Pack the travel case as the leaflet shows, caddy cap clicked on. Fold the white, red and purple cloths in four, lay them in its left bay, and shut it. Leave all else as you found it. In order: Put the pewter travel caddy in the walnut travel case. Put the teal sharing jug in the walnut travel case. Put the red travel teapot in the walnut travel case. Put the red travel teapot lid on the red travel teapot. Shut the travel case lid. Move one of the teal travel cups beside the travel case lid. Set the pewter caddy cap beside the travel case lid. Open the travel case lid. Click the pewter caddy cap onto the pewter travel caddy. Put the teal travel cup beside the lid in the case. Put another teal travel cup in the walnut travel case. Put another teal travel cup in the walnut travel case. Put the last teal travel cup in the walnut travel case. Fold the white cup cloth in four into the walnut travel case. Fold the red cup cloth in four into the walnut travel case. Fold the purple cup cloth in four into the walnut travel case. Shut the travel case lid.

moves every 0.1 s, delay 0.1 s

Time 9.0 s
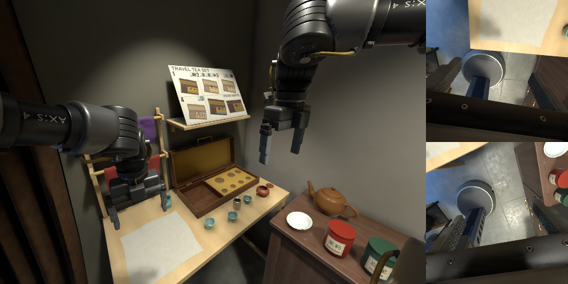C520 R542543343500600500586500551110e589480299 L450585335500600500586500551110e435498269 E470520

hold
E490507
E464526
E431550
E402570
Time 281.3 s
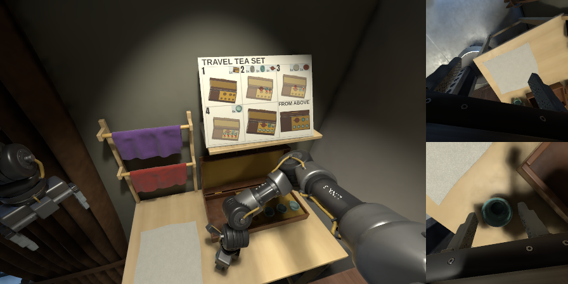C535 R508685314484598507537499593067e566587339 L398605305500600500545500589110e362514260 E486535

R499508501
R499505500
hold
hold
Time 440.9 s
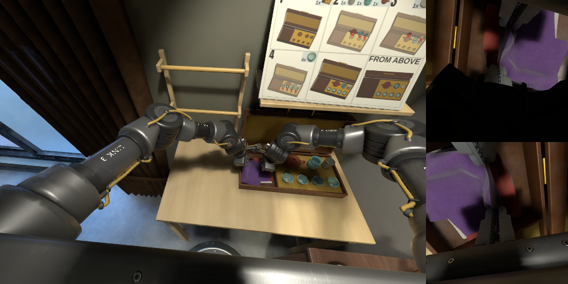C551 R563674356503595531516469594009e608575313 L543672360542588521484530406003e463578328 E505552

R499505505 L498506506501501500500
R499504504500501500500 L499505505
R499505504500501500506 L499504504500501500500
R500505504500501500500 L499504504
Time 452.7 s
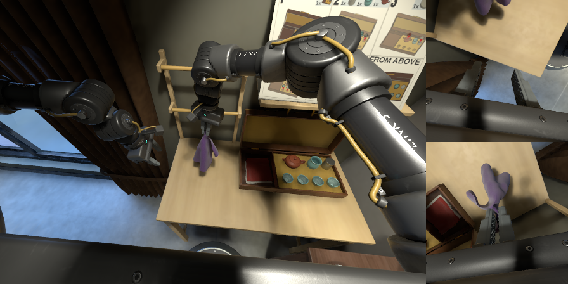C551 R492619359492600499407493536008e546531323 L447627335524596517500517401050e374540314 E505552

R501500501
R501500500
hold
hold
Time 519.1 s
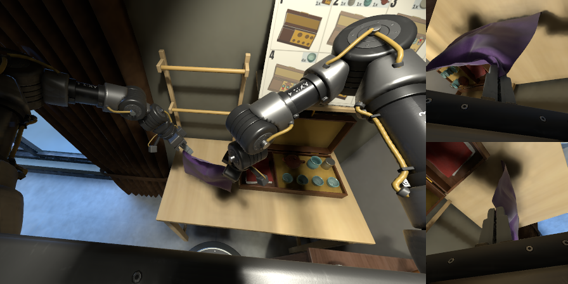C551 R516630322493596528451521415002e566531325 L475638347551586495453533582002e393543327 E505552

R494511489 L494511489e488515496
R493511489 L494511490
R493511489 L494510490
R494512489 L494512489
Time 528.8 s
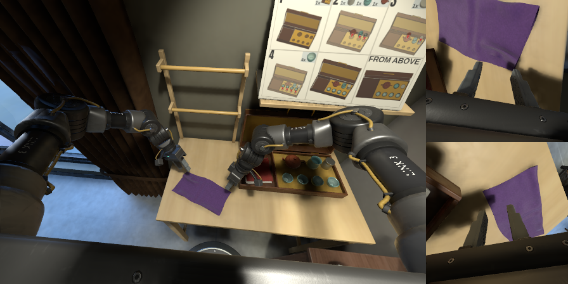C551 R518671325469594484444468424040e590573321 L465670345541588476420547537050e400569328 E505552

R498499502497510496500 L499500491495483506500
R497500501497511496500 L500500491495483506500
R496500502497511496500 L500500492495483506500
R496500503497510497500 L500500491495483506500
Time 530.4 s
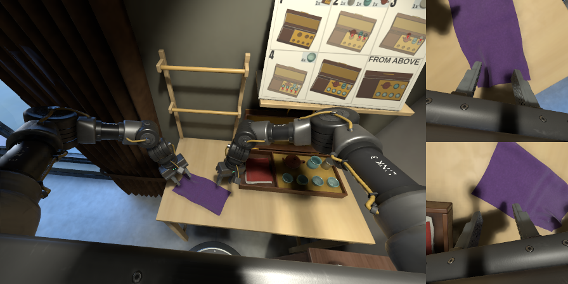C551 R512671329478596484406475476050e578576322 L466671332531595489422518440050e394575323 E505552

R495500502498510496500 L503500492497482504500
R494500502498510496500 L503500492497482504500
R494500502498511497500 L503500493497482504500
R494499502498511497500 L503500492497482504500
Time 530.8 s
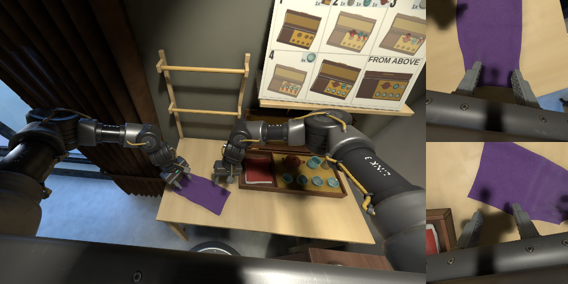C551 R509671330481597484403479491050e574577323 L467671328527596492439511421050e394576323 E505552

R494500501498511496500 L504500493497482503500
R494500501498511496500 L504499493498482503500
R494500501498511496500 L503500493498482503500
R493500501499510497500 L504500493498482503500
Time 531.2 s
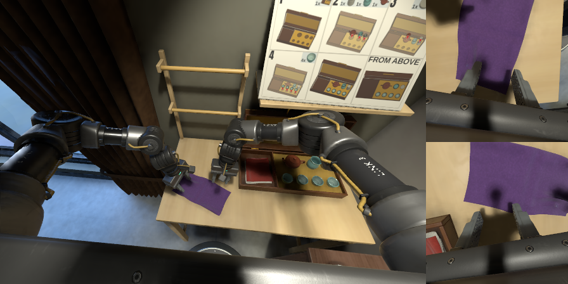C551 R507671330483597484401484507050e570578323 L468671325524597495462505408050e396578323 E505552

R493500501499510497500 L504500493498481503500
R494500501498511496500 L505500494498481503500e508503503
R494500501498511496500 L505500494498482502500e508502503
R493500501499511497500 L505500495499482502500
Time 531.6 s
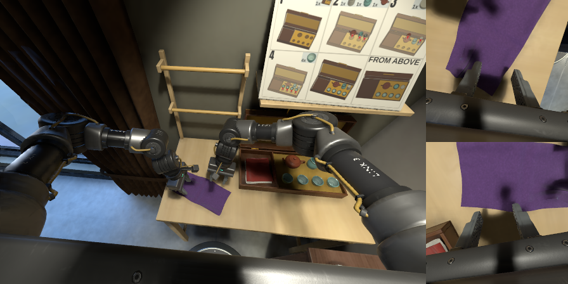C551 R504671331486598484403489522050e566578323 L470671323521598499487501401050e398580324 E505552

R493500502499511497500 L504499495499481502500
R492500501499510496500 L505500494499481502500
R493500500499510496500 L505500494499481502500
R493500500499511496500 L505500495499482502500
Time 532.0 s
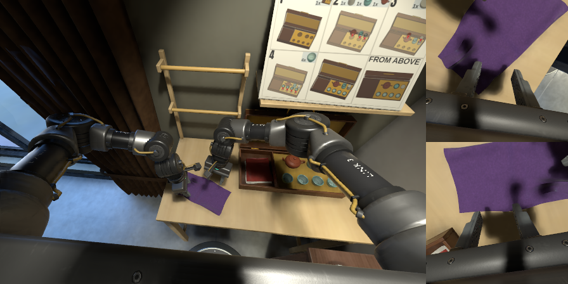C551 R501671331488598485407495537050e561579322 L472670321519598502514500401050e402582324 E505552

R493500501499511497500 L506500495499482501500
R492500501499507498500 L506500495499481501500
R492500501500504499500 L506500495499481501500
R492499500 L506500495500481501500
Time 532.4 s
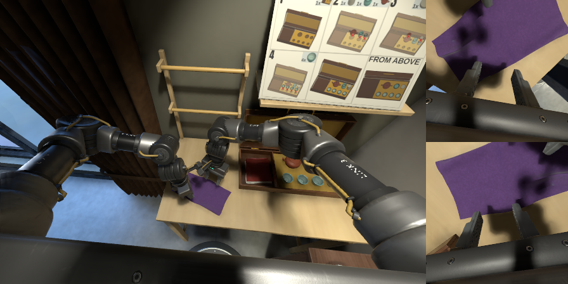C551 R498671331490598485413499549050e557580322 L474671318516599505539499408050e406584325 E505552

R493500500 L506500495500481501500e516501504
R492500501 L507500495500481501500e517500505
R493500501 L506499496500482501500e518496506
R492500501 L506500495500482501500e519495507
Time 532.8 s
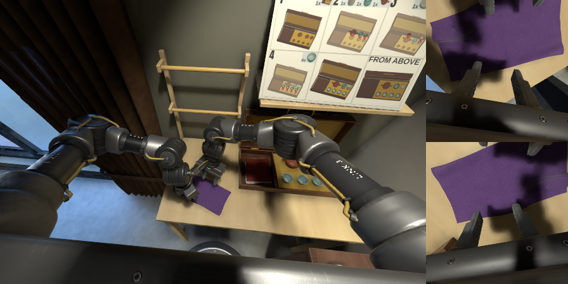C551 R495671332490598485414499551050e553580321 L477671317513599509563499422050e412585327 E505552

R492500500 L506500495501481500500e519496506
R491500500 L506500495501481500500e518499504
R493499501 L506499496500483500500e518496505
R495500500 L504500497500489500500e513496504
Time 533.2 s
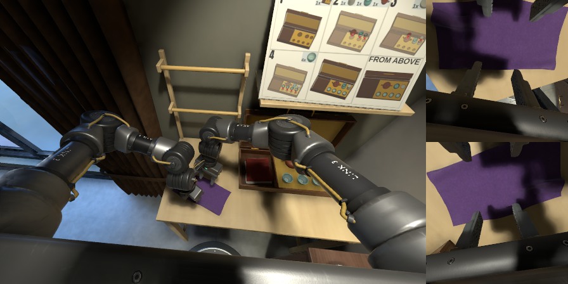C551 R492671332490598485414499551050e550580321 L479671315509599513581500441050e419584329 E505552

L501500499500495500500
hold
L500500500
hold
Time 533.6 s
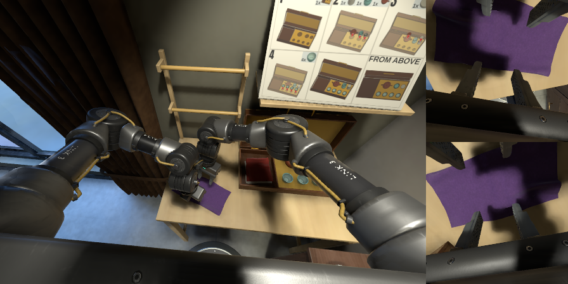C551 R490671332490598485414499551050e548580320 L480670314508599513587500450050e423582330 E505552

hold
R500507500 L500508500
R499515500500500499500 L499517500
R498520500501500499500 L497522500499500501500
R498520500 L497521500
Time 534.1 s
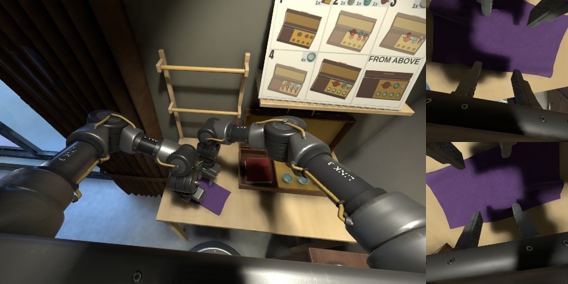C551 R490674332491598485414500551050e547581320 L480674314508599513586500450050e422585329 E505552

R499517499 L499518499
R500514499 L500515499
R501513499 L500513500500500500500
R500513500 L500513500
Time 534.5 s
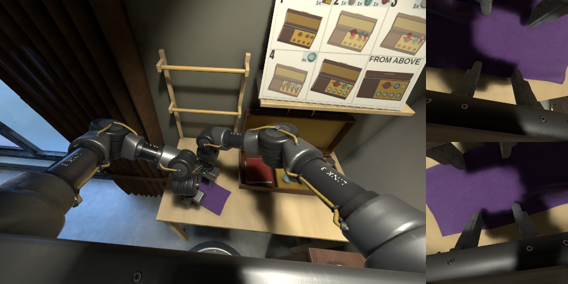C551 R490681332491599486414500551050e544585317 L479681314507599512586500450050e421590326 E505552

R499510501 L500510500
R499507500 L500506500
R500505500 L500504500
R501504500 L500504499
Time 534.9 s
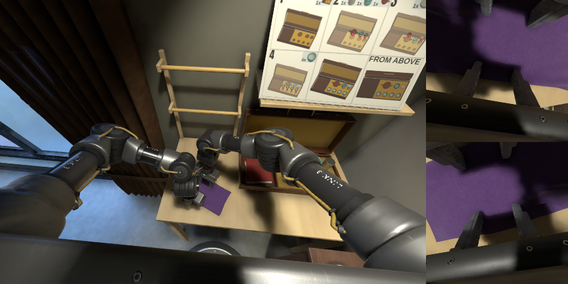C551 R490685332491599486414500551050e542588316 L479686314507599512586500450050e421593325 E505552

R501502500 L500503499
hold
hold
R500502500500500500497 L500501500500500500497
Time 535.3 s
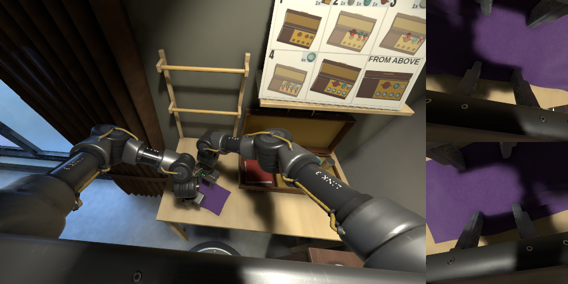C551 R490686332491599486414500551050e542588316 L479686314507599512586500450050e420593325 E505552

L500501500500500500508
hold
R500501500500500500497 L500502500499500500497
hold
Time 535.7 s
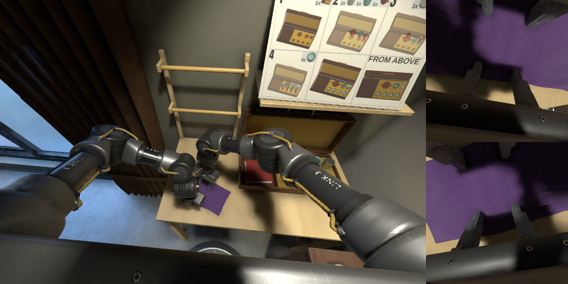C551 R490686332492599486414500550044e541588316 L479686314507599512586500450048e420594325 E505552

R500502501500500500497
hold
R500501500500500500497 L500501500500500500497
hold
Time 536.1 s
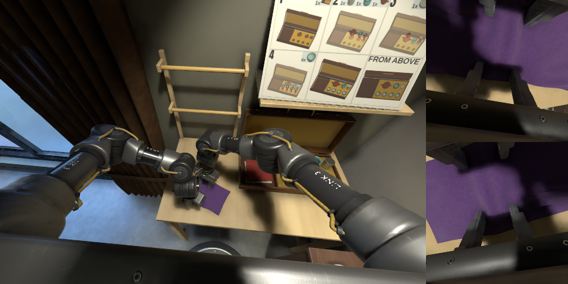C551 R490686332492599486414500550038e541588316 L479686314507599512586500450041e420593325 E505552

R500501501500501500497 L500501501500500500497
hold
R501501500500500500497 L500501500500500500497
hold
